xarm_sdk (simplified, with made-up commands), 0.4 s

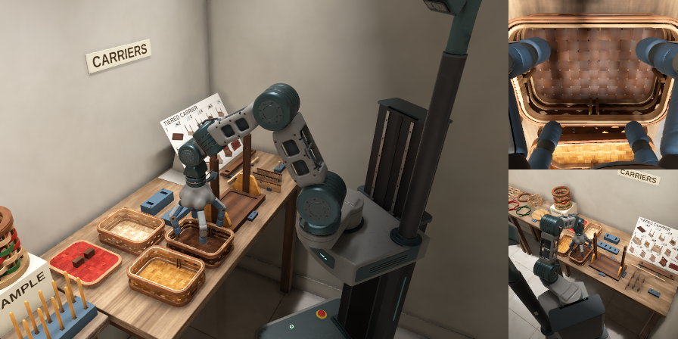R 454 -184 894, 0 0 -100, 14 99 0, 112, tips 0 -65 157, 65 0 158, 0 66 158, -65 0 158. Base. Camera 739 766 1646, -39 -78 -49, -90 44 2
arm.set_servo_cartesian([453.9, -184.5, 894.5, -179.8, 0.0, 172.0])
arm.set_gripper_position(594)
arm.move_thumb(0.0, -65.4, 157.5)
arm.move_index(65.5, 0.0, 157.7)
arm.move_middle(0.0, 65.6, 157.6)
arm.move_ring(-65.4, 0.0, 157.6)
base.move(0.0, 0.0, 0.0)

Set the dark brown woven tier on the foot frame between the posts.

arm.set_servo_cartesian([452.7, -184.4, 874.5, -179.8, 0.0, 172.0])
arm.set_gripper_position(596)
arm.move_thumb(0.0, -65.6, 157.5)
arm.move_index(66.2, 0.0, 157.5)
arm.move_middle(0.0, 66.0, 157.5)
arm.move_ring(-66.2, 0.0, 157.7)
base.move(0.2, 0.0, 0.0)
